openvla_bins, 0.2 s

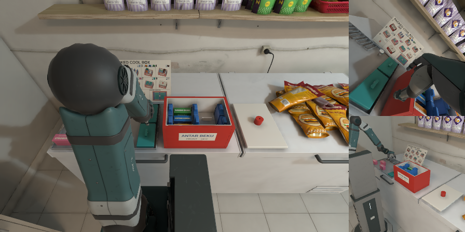R -131 -1 827, 0 53 85, 1 -85 53, 49, tips 15 3 124, 15 91 126, 6 43 74. Base. Head -90 48. Camera 865, 0 -67 -74

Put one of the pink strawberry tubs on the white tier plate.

128 128 128 128 128 128 130 128 128 128 128 128 128 128 128 128 178 128 128 128 128
